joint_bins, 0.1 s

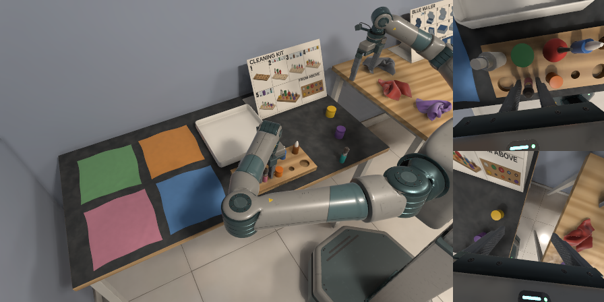R joints 81 48 -57 97 -93 116 -133, 611 -339 999, 0 0 -100, 0 -100 0, 128. L joints 82 66 -88 124 -95 88 -131, 483 347 846, 0 0 -100, -15 -99 0, 38. Torso joints 632. Base. Camera -34 849 1810, 56 -35 -75, -56 -83 -4

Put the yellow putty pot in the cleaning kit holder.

129 130 124 129 130 125 128 255 129 128 129 128 129 129 128 76 130 128 128 128
